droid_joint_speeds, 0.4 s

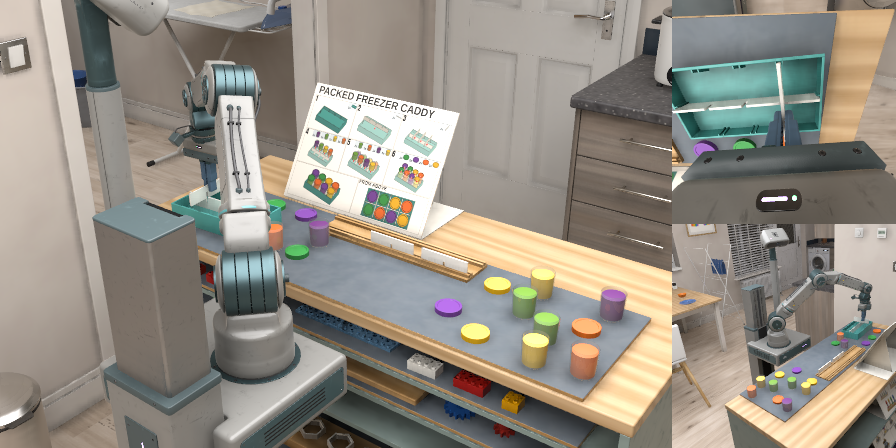R joints -46 42 13 73 -9 67 56, 422 492 86, 0 -1 -100, -7 100 -1, 3. Torso joints 490. Base. Camera -840 -948 910, 69 57 -44, 63 -78 -2

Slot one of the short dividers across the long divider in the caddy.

[0.00, 0.07, -0.01, 0.08, -0.01, -0.14, 0.01, 1.00, 0.000, 0.000, 0.000, 0.000]
